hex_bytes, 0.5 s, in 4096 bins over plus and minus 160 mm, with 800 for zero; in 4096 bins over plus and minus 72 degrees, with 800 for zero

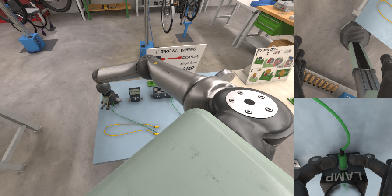R -253 723 466, -2 99 14, -99 0 -15, 18, tips 0 -19 128, 23 87 141, 0 16 130, -23 84 142. L -399 246 26, 0 100 0, 78 0 62, 126, tips 0 76 145, 23 -74 147, 0 -74 147, -23 -74 147. Base. Head -38 54. Camera 763, 0 81 59, 100 0 0

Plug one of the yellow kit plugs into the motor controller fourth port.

AFC5C963183382197598B80078A82680085B7AE80088182780086F7A38017FB801800800800000800800800800800800800800800800800800800800800800800
